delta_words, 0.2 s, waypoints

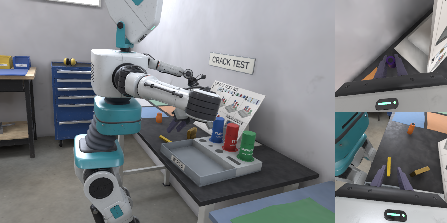R 60 409 1117, -35 75 56, 86 2 51, 42. L 291 419 1599, 56 82 -13, -22 0 -98, 26. Base. Camera 489, 2 28 96, 100 -8 0

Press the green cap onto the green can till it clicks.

R left 14 down 12 away 10 tipaway 2 ccw 4 tipleft 1 L right 0 close 2 B500500500
